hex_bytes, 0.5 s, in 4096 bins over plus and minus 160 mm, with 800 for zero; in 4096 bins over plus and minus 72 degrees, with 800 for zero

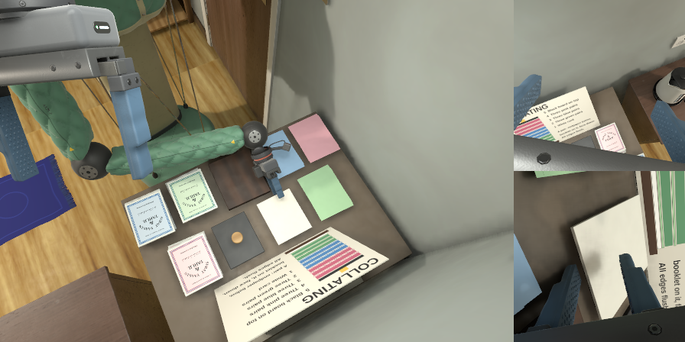R 87 1026 339, 39 57 -73, 26 -82 -50, 40. L -154 268 114, 11 69 -72, -97 21 6, 110. Base. Camera 1859, 2 93 38, 100 -2 0

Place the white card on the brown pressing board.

80483184F800800800A2E800800800800800800000800800800
